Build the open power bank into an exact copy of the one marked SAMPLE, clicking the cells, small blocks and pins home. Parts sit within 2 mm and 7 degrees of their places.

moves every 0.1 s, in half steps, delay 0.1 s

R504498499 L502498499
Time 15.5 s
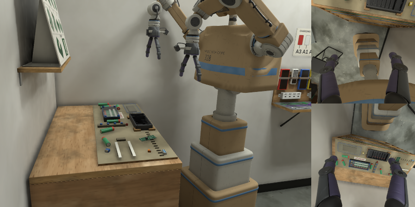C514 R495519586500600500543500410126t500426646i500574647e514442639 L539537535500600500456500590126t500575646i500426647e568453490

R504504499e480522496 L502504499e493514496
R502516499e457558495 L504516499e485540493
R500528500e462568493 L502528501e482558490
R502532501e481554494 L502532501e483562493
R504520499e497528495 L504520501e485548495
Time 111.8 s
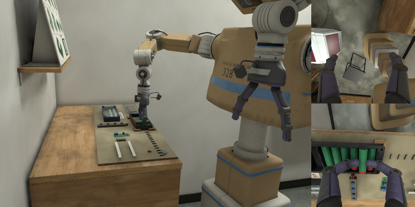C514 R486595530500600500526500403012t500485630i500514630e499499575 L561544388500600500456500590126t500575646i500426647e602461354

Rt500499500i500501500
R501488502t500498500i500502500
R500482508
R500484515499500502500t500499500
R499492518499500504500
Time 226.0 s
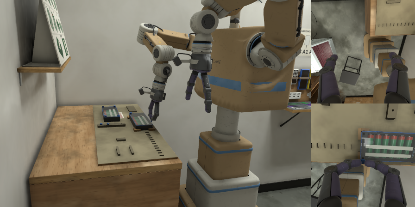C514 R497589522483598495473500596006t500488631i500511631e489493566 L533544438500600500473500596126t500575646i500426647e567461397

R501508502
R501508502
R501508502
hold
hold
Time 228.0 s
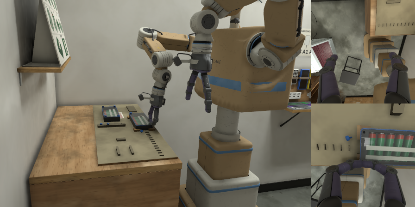C514 R497595522483598495473500596000t500493627i500504627e488498565 L533544438500600500473500596126t500575646i500426647e567461397

Ri500511504
Rt500493504i500510504
Rt500495503i500508504
R501500502t500499501i500508505
R501492504t500501500i500509505
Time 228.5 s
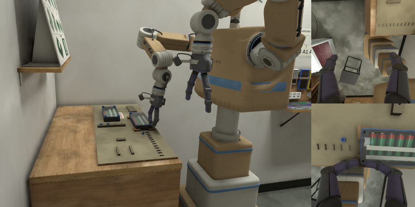C514 R497595522483598495473500596014t500482631i500513628e488497565 L533544438500600500473500596126t500575646i500426647e567461397

R499482504i500509505
R482472505
R458466506i500499500
R427476507i500496498
R399488509i500495498
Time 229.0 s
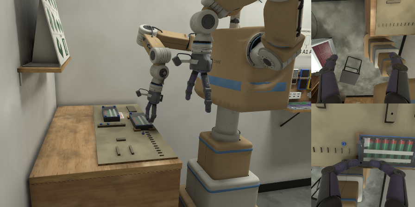C514 R494591523483598495473500596022t500483631i500522633e488494569 L533544438500600500473500596126t500575646i500426647e567461397

R386496511
R383498512
R390496512
R396496510
R412500509
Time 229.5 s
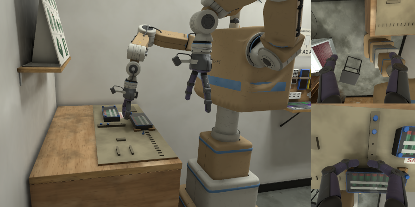C514 R463589525484599496473500596017t500483631i500517631e487494574 L533544438500600500473500596126t500575646i500426647e567461397

R436504505
R463510503
R483514501
R495514503
R501510502
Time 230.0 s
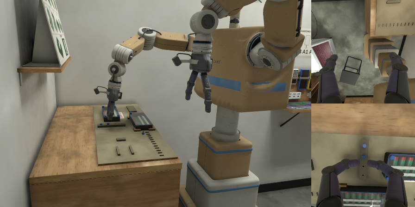C514 R447591526484599495473500596017t500483631i500517631e487498570 L533544438500600500473500596126t500575646i500426647e567460397

hold
hold
hold
R499504502
R499512504
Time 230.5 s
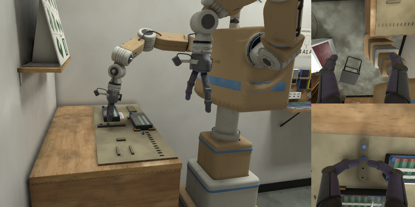C514 R447593526483598495473500596017t500483631i500517631e487499570 L533544438500600500473500596126t500575646i500426647e567461397

R499516504
R501516502
R503512503
R503506503t500504500i500495500
R501502502
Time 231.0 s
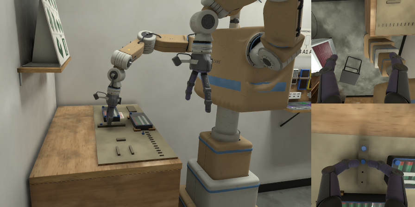C514 R446597527483598495473500596017t500483631i500517631e487502569 L533544438500600500473500596126t500575646i500426647e567461397

Ri500495500
Rt500504499i500494499
Ri500495500
Rt500499499i500499499
Rt500502498i500495497
Ri500495496
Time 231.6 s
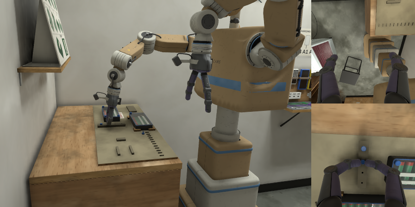C514 R446597527483598495473500596007t500488630i500511632e487502569 L533544438500600500473500596126t500575646i500426647e567461397

R504496501t500503498i500494497
R504488501
R505476504t500504498i500494497
R515458513i500493497
R527446527t500505497i500492496
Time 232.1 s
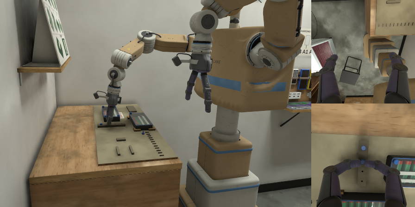C514 R446595527483598495473500596006t500487630i500510630e487501570 L533544438500600500473500596126t500575646i500426647e567461397

R550450555t500506497i500491496e497452570
R571462576i500490495e502456590
R584476586t500507496i500489494
R586490587
R588496590t500509495i500488493
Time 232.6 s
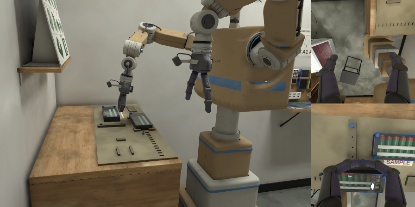C514 R461584541482598495473500596006t500487630i500510631e487489590 L533544438500600500473500596126t500575646i500426647e567460397

R586498587
R575500575
R564502565
R548506548
R530510530501500498500
